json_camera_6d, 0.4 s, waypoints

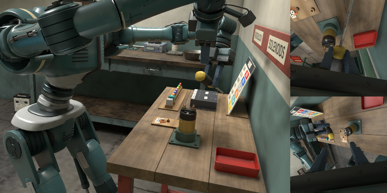R 160 -122 729, 13 52 84, -23 84 -49, 55. L 222 -46 952, -27 96 -8, 72 15 -68, 27. Base. Camera 428, 6 -95 -30
{"right": {"position": [0.160, -0.122, 0.729], "rotation": [0.965, 0.127, -0.228, -0.226, 0.843, -0.488], "gripper": 0.055}, "left": {"position": [0.222, -0.046, 0.952], "rotation": [0.637, 0.241, 0.733, 0.722, 0.147, -0.676], "gripper": 0.027}, "base": [0.000, 0.000, 0.000]}

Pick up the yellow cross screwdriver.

{"right": {"position": [0.159, -0.121, 0.730], "rotation": [0.965, 0.126, -0.229, -0.226, 0.844, -0.486], "gripper": 0.055}, "left": {"position": [0.182, -0.054, 0.858], "rotation": [0.252, 0.426, 0.869, 0.935, 0.125, -0.332], "gripper": 0.000}, "base": [0.000, 0.000, 0.000]}
